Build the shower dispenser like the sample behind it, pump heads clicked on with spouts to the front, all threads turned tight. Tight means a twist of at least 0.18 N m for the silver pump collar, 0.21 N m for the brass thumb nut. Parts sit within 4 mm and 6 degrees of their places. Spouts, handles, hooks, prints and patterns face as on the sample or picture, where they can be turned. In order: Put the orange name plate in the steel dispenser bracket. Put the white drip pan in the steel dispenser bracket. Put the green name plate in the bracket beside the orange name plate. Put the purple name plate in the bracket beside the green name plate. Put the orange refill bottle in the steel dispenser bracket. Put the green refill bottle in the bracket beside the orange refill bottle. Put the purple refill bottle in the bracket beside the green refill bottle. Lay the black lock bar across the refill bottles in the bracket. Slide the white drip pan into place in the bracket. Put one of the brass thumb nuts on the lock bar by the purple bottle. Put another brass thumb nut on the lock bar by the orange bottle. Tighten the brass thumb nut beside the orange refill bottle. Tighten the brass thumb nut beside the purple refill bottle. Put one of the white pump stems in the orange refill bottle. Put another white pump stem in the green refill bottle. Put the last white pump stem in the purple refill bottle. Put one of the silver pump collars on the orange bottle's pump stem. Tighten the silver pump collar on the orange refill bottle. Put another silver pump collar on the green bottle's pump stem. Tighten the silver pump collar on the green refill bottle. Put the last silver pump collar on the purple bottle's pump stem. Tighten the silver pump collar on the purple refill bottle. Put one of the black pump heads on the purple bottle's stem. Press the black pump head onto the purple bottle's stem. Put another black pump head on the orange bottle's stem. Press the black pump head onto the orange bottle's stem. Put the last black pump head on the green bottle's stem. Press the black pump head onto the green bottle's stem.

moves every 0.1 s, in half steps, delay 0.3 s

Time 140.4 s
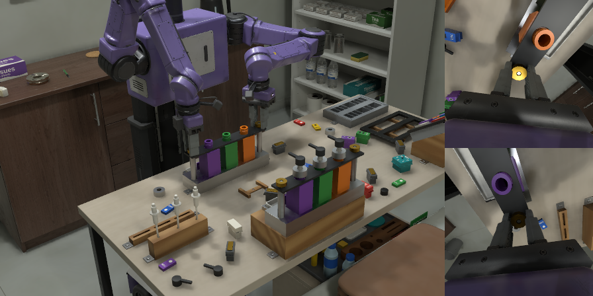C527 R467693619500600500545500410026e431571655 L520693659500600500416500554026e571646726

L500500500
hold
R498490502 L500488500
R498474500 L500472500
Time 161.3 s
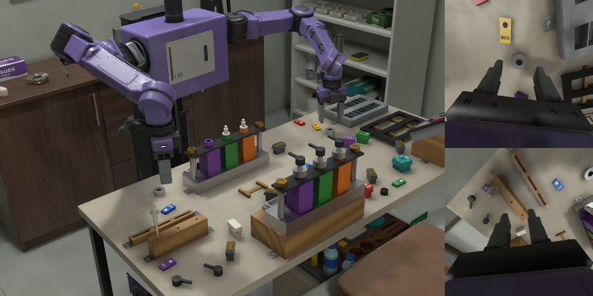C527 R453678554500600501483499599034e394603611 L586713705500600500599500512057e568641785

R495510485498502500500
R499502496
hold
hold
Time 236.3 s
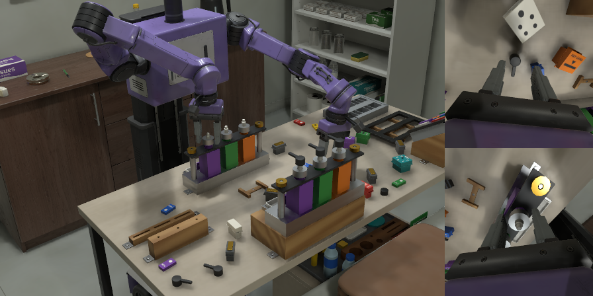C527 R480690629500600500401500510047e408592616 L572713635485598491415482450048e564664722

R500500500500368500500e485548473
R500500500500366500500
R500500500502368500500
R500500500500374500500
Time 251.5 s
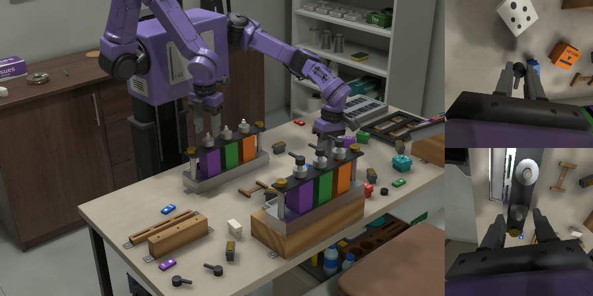C527 R479681629500600500585500448050e428569662 L567710635486599491416483449023e565663722

R402484409500432500500e311620365 L367424493e489456459
R401494407500430502500e316662380 L363430492502496498500e482454452
R401498405498430502500e336694404 L359436491502496498500e475452445
R401504405498430502500e364710433 L357440491502496498500e468452439
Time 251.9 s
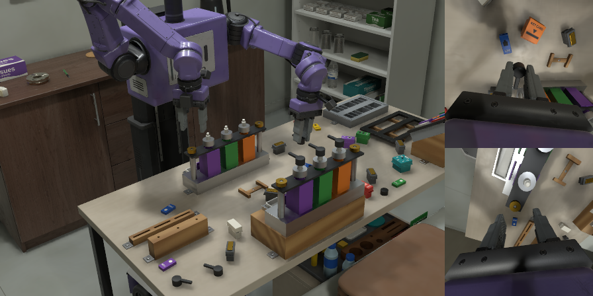C527 R468674617500600500596500473050e400574640 L548693633488599491417485447023e566656719

R401506405498430502500e395710461 L357444491502496500500e459450436
R404512412500432502500e428694483 L355450490502496500500e451450434
R407520416499434504500e456662498 L355454490502494498500e441450435
R419526429499444504500e474620508 L357460491e432452435
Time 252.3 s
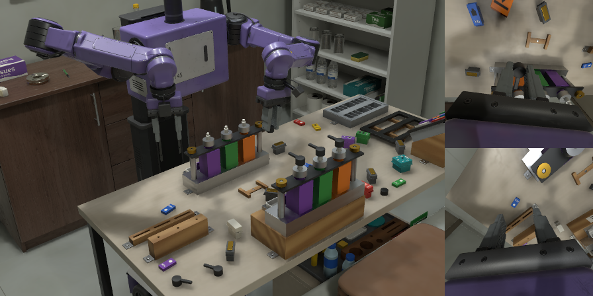C527 R451672601501600500599499515050e370605622 L524681631489599492418487445023e562648711

R440528447499458504500e484574511 L361468492502496498500e426460438
R463524469500474502500e490538508 L381480495
L409496496500496500500
L445504498
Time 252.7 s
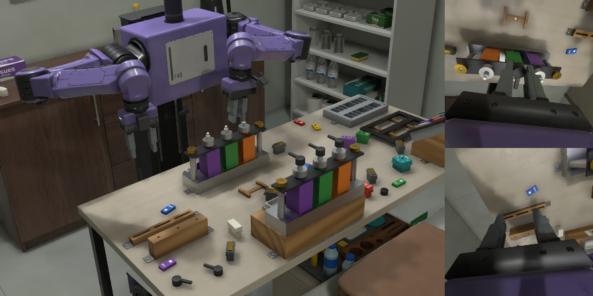C527 R435675586501600500586499552050e359636620 L498673630491599493419488442023e552639699

L474504499
hold
L500500500
R500500500
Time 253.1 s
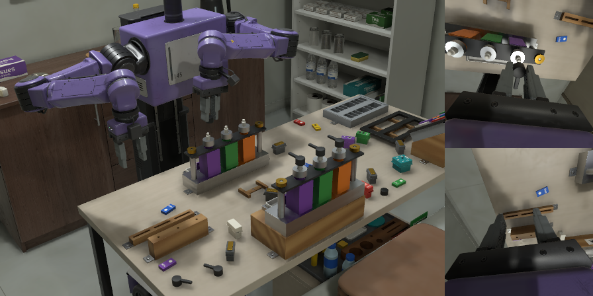C527 R430678582500600500579499561050e358641621 L480671629492599493420489440023e542635691

hold
L500510502
L498524502500502500500
L498538502
L500544502
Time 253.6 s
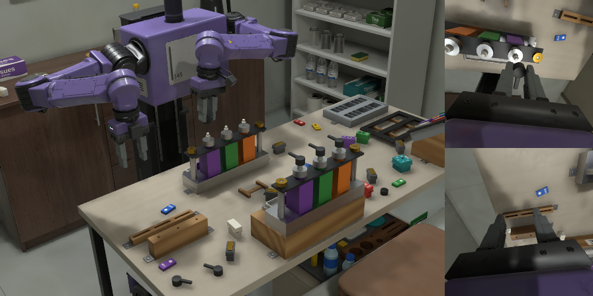C527 R430678582500600500579500561050e358641621 L479671628491599493421489440023e542635691

L500540502
L500528500e500520500
L500520500500500498500e498518500
L500514500
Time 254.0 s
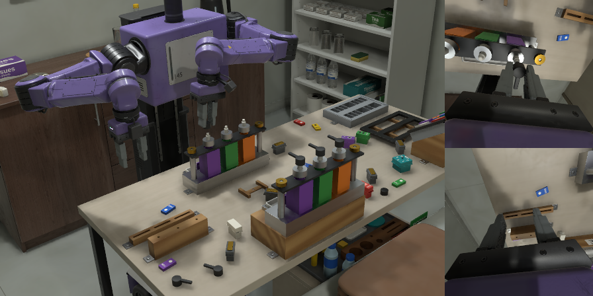C527 R430678582500600500579500561050e358641621 L479676629491599493420489441023e542638691

L500510500
L500510502
L500504500
hold
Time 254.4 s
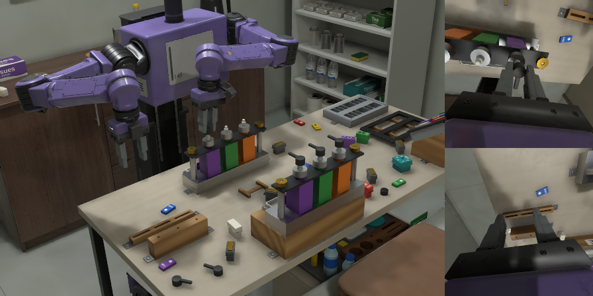C527 R430678582500600500579500561050e358641621 L479680629492599493420489441023e542641691

hold
L500500500500500500510
hold
hold
hold
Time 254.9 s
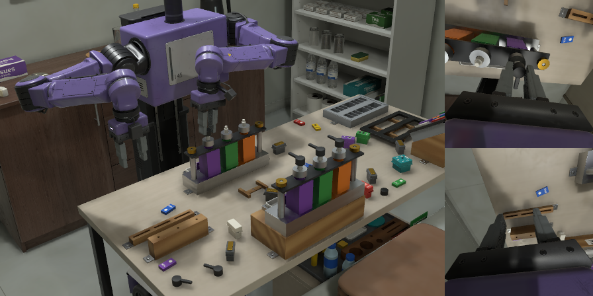C527 R430678582500600500579500561050e358641621 L479682629492599493420490441023e542641691

L502492502505500497500
L502480500510500488500
L502476500513500482500
hold
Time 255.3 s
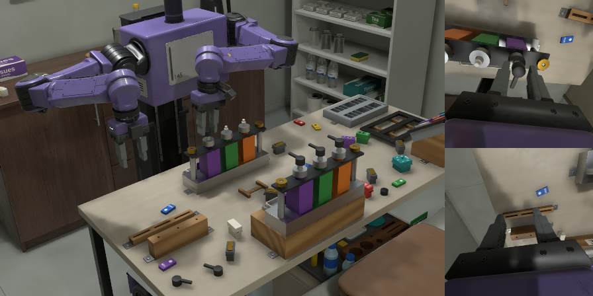C527 R430678582500600500579500561050e358641621 L479682629492599493420490441033e542641691

hold
L500498500
hold
hold
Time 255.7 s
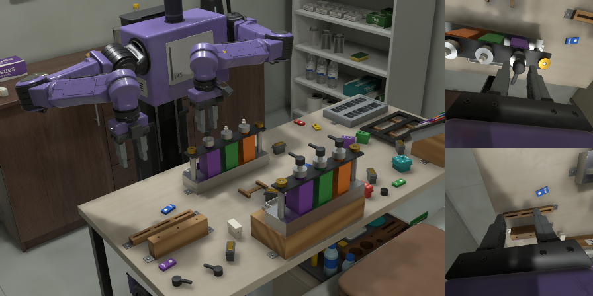C527 R430678582500600500579500561050e358641621 L479679629500600500419500441033e537635689

L500516500
L500530500
L500530500
L502516500
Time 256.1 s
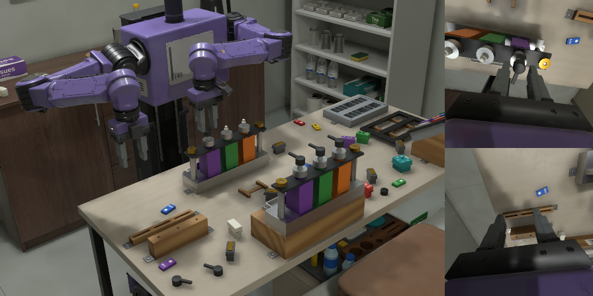C527 R430678582500600500579500561050e358641621 L479678629500600500420500441033e537635688

hold
hold
hold
L500500502500500500467
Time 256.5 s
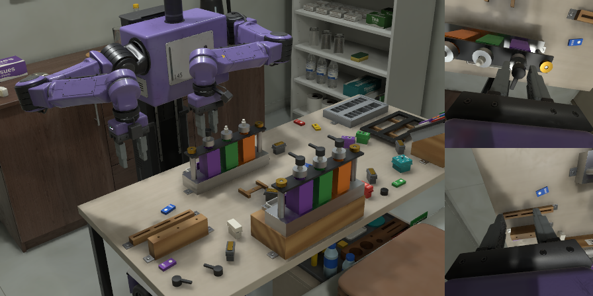C527 R430678582500600500579500561050e358641621 L479683628500600500420500441033e537637688

hold
hold
L500500500
L500500500500494500500e500504500
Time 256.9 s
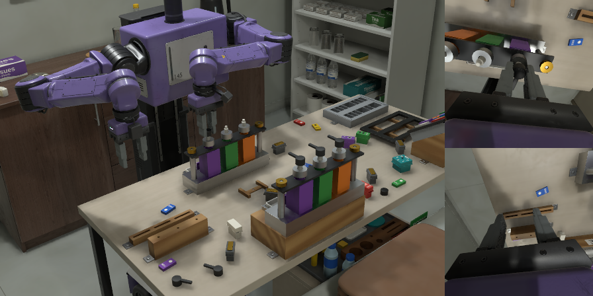C527 R430678582500600500579500561050e358641621 L479683629500600500419500441023e538637688

L500500500500484500500e500504500
L500500500500476500500
L500500500500470500500
L500500500500476500500
L500500500500484500500
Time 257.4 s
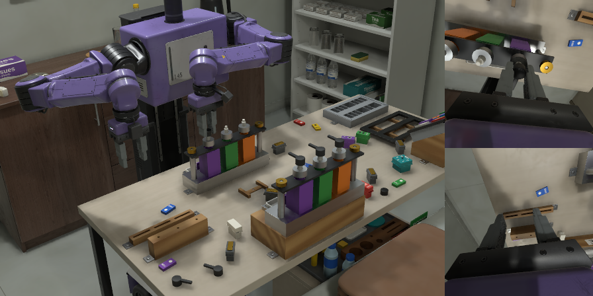C527 R430678582500600500579500561050e358641621 L479683629500600500422500438023e538637688

hold
hold
hold
L500500500500500500510
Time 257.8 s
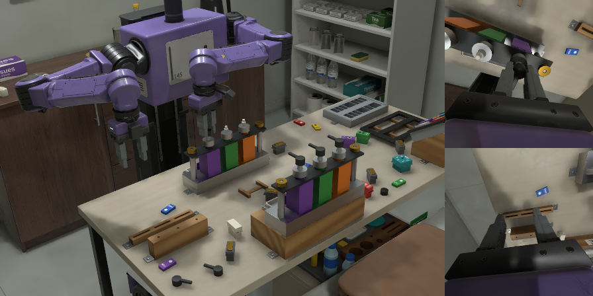C527 R430678582500600500579500561050e358641621 L479683629500600500432500427022e538636689

hold
hold
hold
L500490502
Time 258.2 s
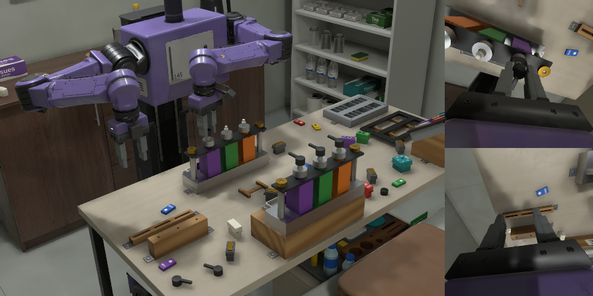C527 R430678582500600500579500561050e358641621 L479683629500600500432500426033e538636688

L500474502
L500468500
L502478500
hold
hold
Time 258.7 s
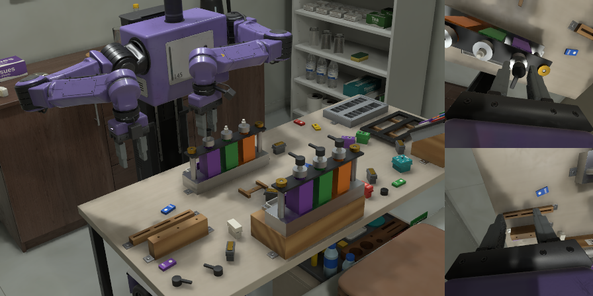C527 R430678582500600500579500561050e358641621 L479681629500600500432500426032e537635689

L500500500
hold
L500500500500500500467
hold
hold
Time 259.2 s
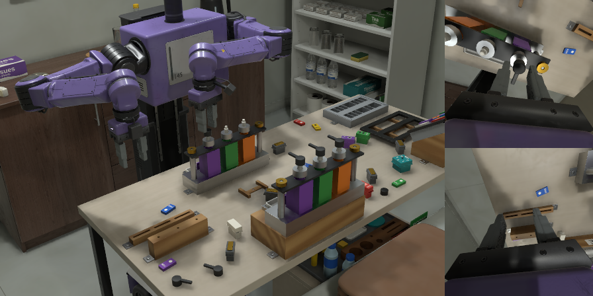C527 R430678582500600500579500561050e358641621 L479678629500600500432500426032e537633689

hold
L500504500
L500510502
L500518502
L500522500
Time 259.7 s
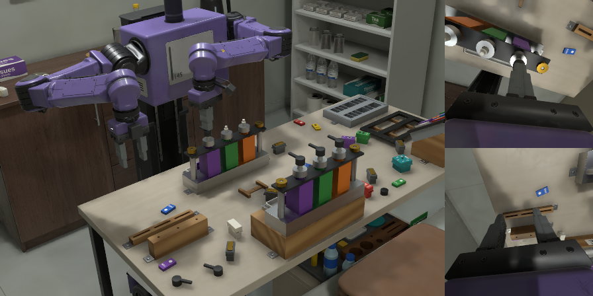C527 R430678582500600500579500561050e358641621 L479678629500600500432500426000e537633689

L500526500e502524500
L500530500
L500530500
hold
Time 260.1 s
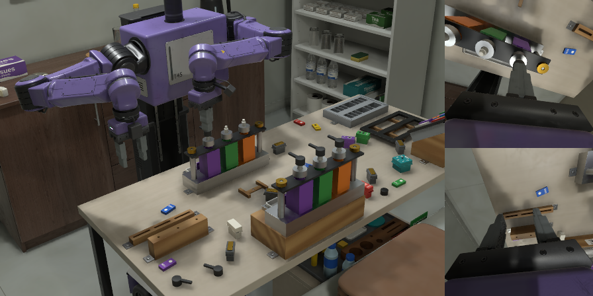C527 R430678582500600500579500561050e358641621 L479679629500600499432500426000e537633689

L500526500
L500514500
L500502500
L500490500
L500486500
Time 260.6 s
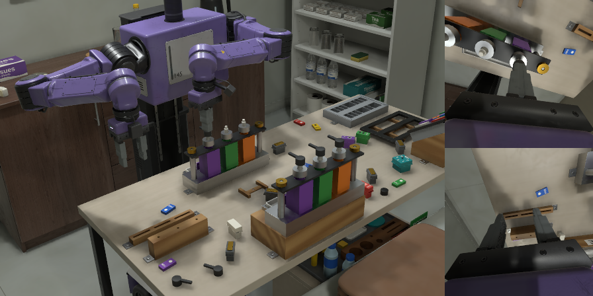C527 R430678582500600500579500561050e358641621 L479680629500600499432499426000e537634689

L500486500
L500492502
hold
hold
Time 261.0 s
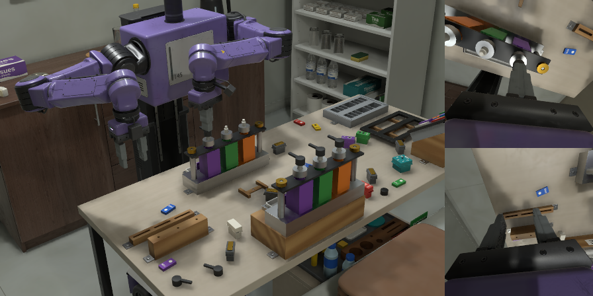C527 R430679582500600500579500561050e358641621 L479679629500600500432500426000e537633689

hold
L500490500500500500540
L500480500500500500540
L500480500500500500538
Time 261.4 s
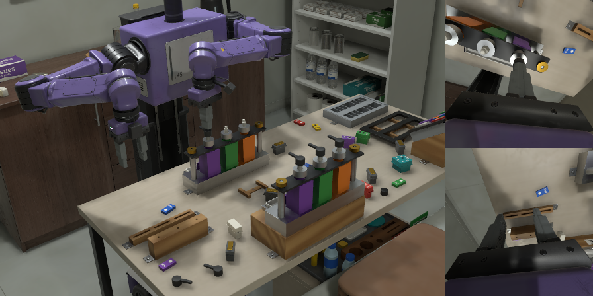C527 R430678582500600500579500561050e358641621 L479678629500600500432500426000e537632689

hold
hold
hold
hold
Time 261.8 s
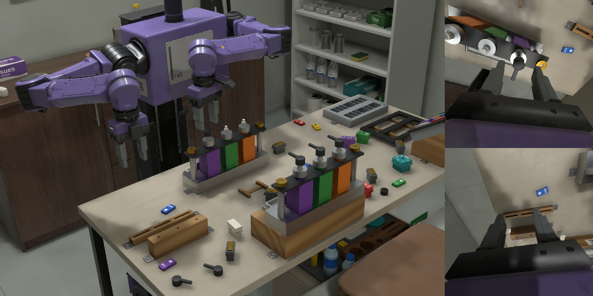C527 R430678582500600500579500561050e358641621 L479675629500600500432500426050e537630689

hold
B504500503
B517500513
B532501525
L511504494 B543501531
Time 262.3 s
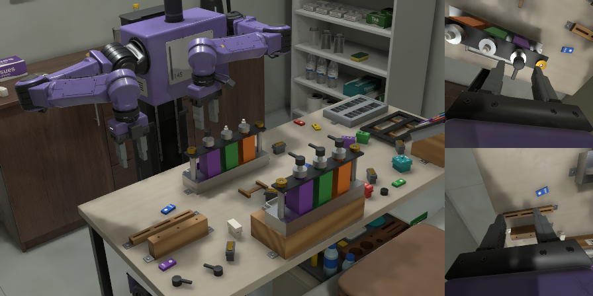C527 R430678582500600500579500561050e358641621 L479675629500600500432500426050e537630689

R514506492 B542501529
B531500521
hold
R484492511
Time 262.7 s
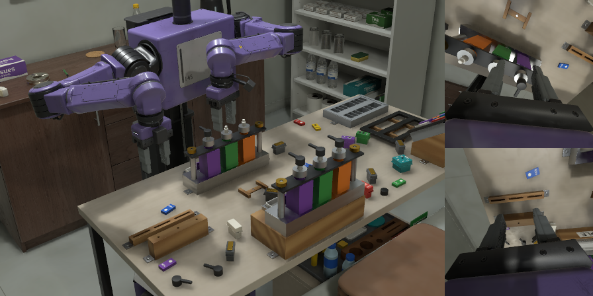C527 R450678571500600500574500567050e373641608 L496675622500600500438500421050e547630687

hold
L491496506
hold
hold
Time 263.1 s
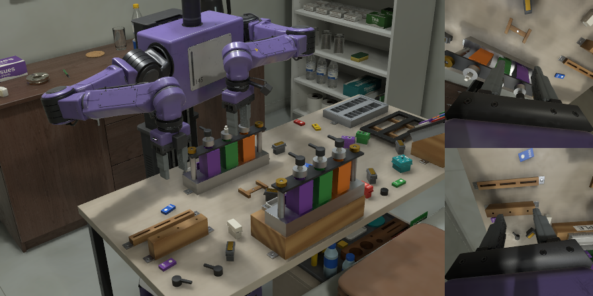C527 R458679567500600500573500569050e382641600 L502675619500600500440500420050e554630684

hold
hold
hold
hold
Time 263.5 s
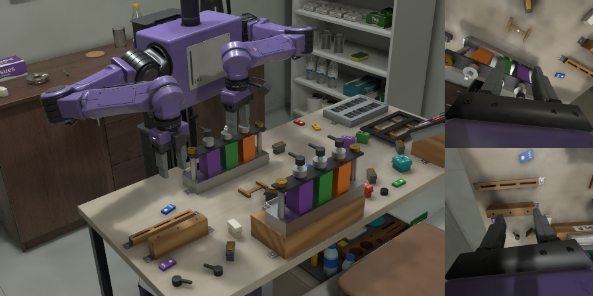C527 R458679567500600500573500569050e382641600 L503675618500600500440500420050e553630685

R504502499
hold
R500498500500496500490 L503498505500498500500
R501494492500482500500 L513490517500492500500
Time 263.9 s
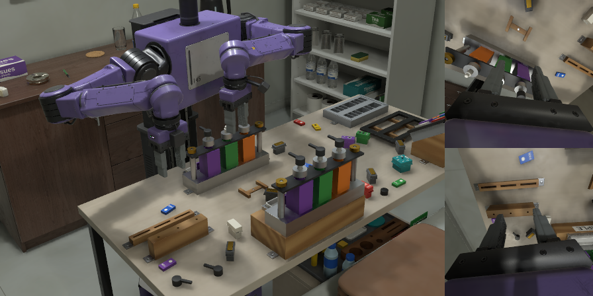C527 R458678568500600500573500569050e382641600 L502675619500600500440500420050e553630685

R509492483500464500500 L531484534500482500500
R517500471500438500500 L557480555500468500500e560476551
R525510462500416500500e523452484 L580484577500456500500e580476575
R528520454500402500500 L593488592500448500500e587472595
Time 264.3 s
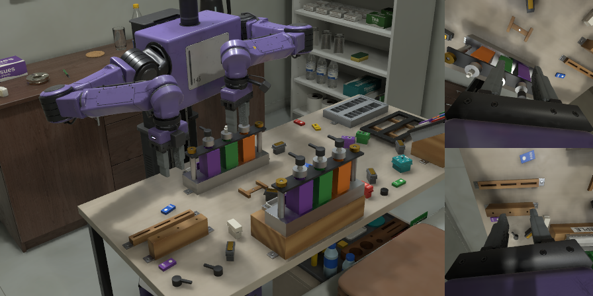C527 R458678567500600500568500573040e382640599 L503674620500600500442500418050e554630685

R531526453500394500500 L598492599500444500500e584472608
R531528451498392498500 L600494601502442500500e577476617
R529530450498392498500 L600496601502440500500e569486624
R527532450498392498500 L602498601502440500500e558486630
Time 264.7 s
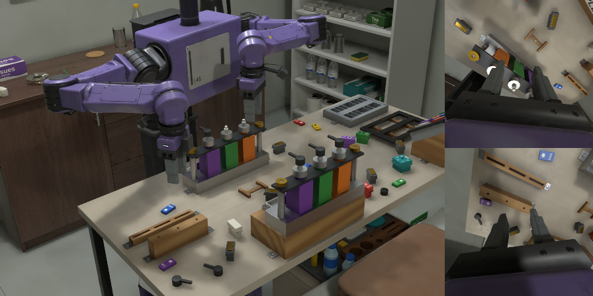C527 R462680560499600501525499597040e386632597 L516672633500600499465499406050e566626697

R529534450498392500500 L602498601502442500500e547490634
R529536450498392500500 L602500601502442500500e536494639
R529536450498392500500 L602502601502442500500e524502638
R527538450500392498500 L602502601502442500500e512504638
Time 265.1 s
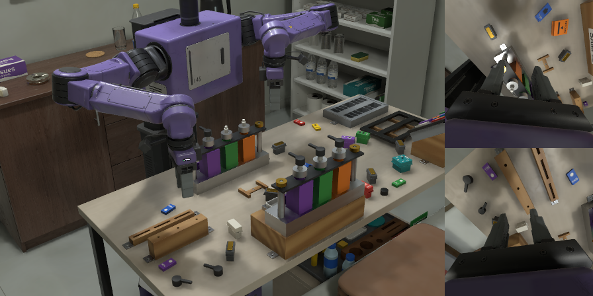C527 R467685551500600501461499592040e393626593 L534671651500600499500499400050e579622718

R527538450500392498500 L602504601502442500500e502512638
R530538448500394498500 L600504601502442500500e492518635
R529540450498394498500 L599506603502442498500e483526631
R529542450498392500500 L601506603502442498500
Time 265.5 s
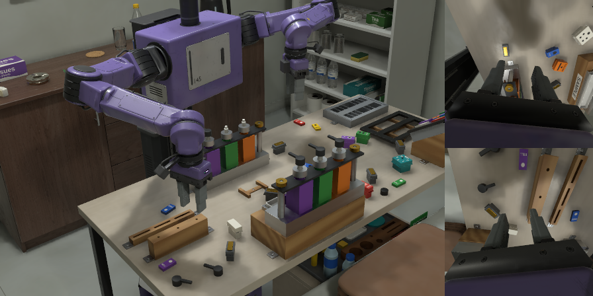C527 R472692543500600501413499549040e403624589 L551671668500600499534499406050e584622743

R527544450498392500500 L601508603502442500500
R528546448498392500500 L602508601502442500500
R528548448498394498500 L602510601502440500500
R527550452500396498500e565544489 L602512601502442498500
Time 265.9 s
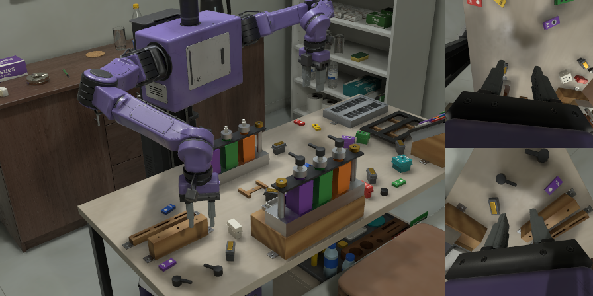C527 R477699534499600501401500487040e413626586 L569672686500600499564499424050e582626766

R524550456500404498500e560548494 L600514599502442498500
R518548465500424500500 L597518596502444500500
R513540474498446500500 L590520589502448500500
R506526487498472500500 L571522572502460500500
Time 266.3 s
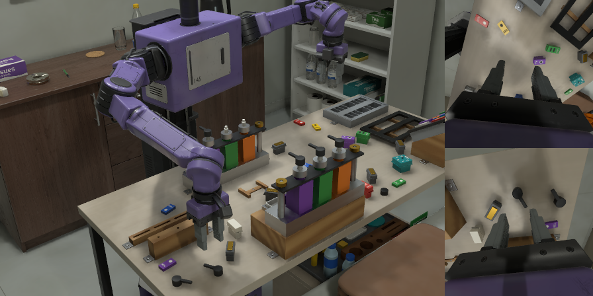C527 R483707525500600501428500430040e424631583 L586674703500600499587500451050e574632784

L548520549502472498500
L524514527
L510506510
hold
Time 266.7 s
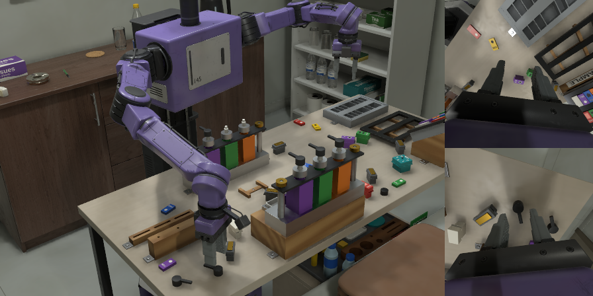C527 R485714521500600500453500412040e433638583 L601677718499600500597501477050e568637793

hold
hold
R504520499
R509544497e520532504
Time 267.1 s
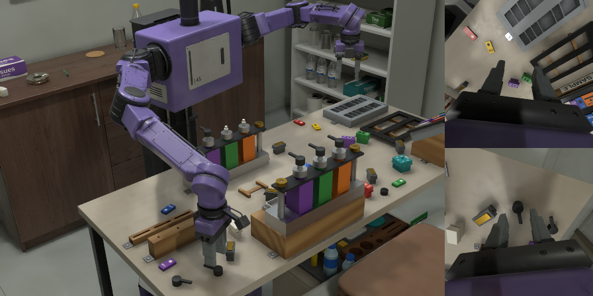C527 R485714521500600500453500412040e433638583 L603679720500600500598500481050e567638794

R509562497e519554505 L500500500
R504560499e511560506
R500542500e503542505
hold
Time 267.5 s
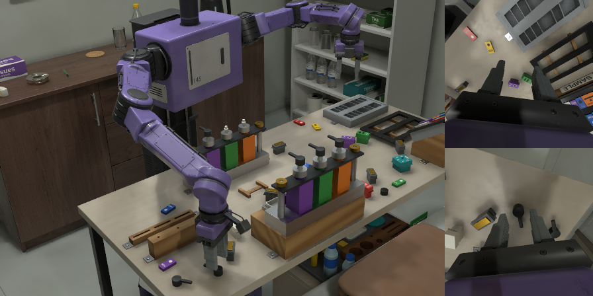C527 R486718521500600500453500412040e434640583 L603679720500600500598500481050e567638794

R498504500
hold
R500500500500502500500
hold
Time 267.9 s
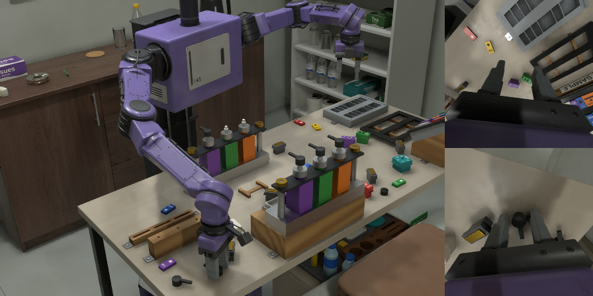C527 R486725521500600500453500412040e436648584 L603679720500600500598500481050e567638794

R500500500
R500498500500500500460
hold
R500500500
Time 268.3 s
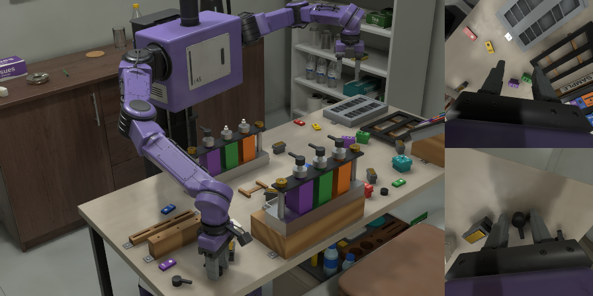C527 R486725521500600500452500412040e436648584 L603679720500600500598500481050e567638794

hold
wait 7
R500476502
R501448508
R505414531500502500500
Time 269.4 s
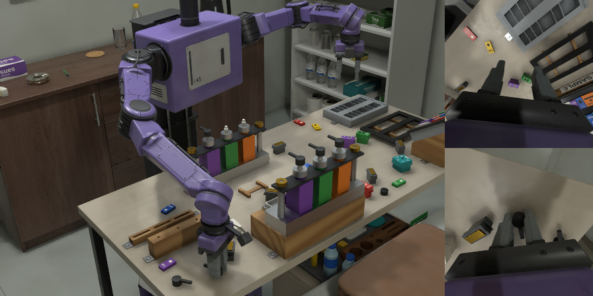C527 R486725521500600500452500412023e436648584 L603679720500600500598500481050e567638794

R509396563500506500500
R515394596500510500500e414448501
R519402619502512500500e422458506
R521414632502514500500e433468508
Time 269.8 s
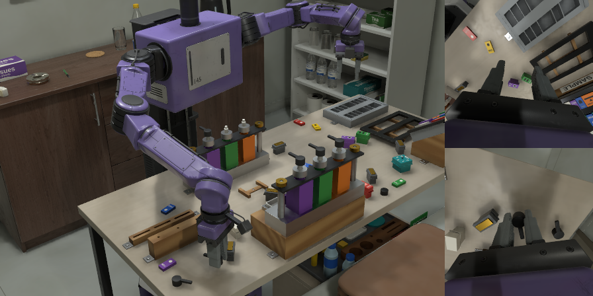C527 R486716523500600500452500412023e432644583 L603679720500600500598500481050e567638794

R522424638502514500500
R523432644502514500500
R524438649502514500500
R524442649504514501500
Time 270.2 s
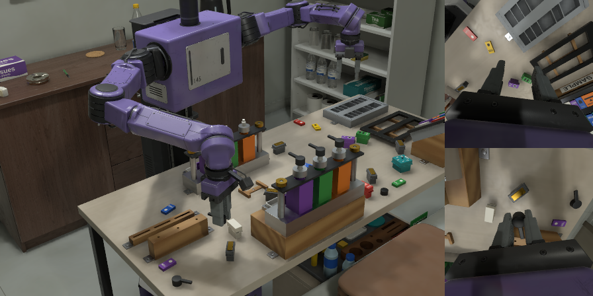C527 R490699543500600499446499416023e418635584 L603679720500600500598500481050e567638794

R526446651504514501500
R526452651502516500500e508474501
R526454653502516500500e520474500
R526456653502516500500
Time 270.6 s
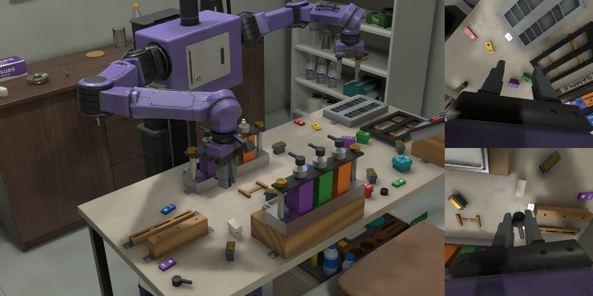C527 R494688569501600499439500421023e411630585 L603679720500600500598500481050e567638794

R526458653502514500500
R525462655502514502500
R525464657502516502500
R527466657502516500500e581444510
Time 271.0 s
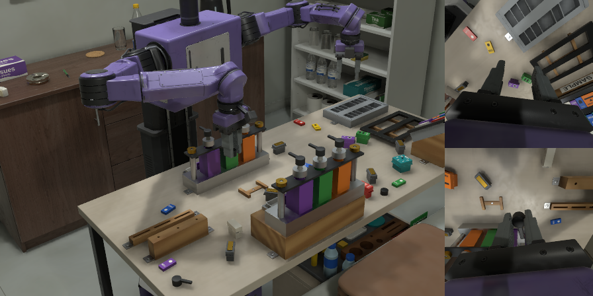C527 R498680595501600499432500427023e413625586 L603679720500600500598500481050e567637794

R527470657502516500500e589444516
R526476653502514498500e595446525
R523484644502514500500e596444533
R520494617502512500500e582458531
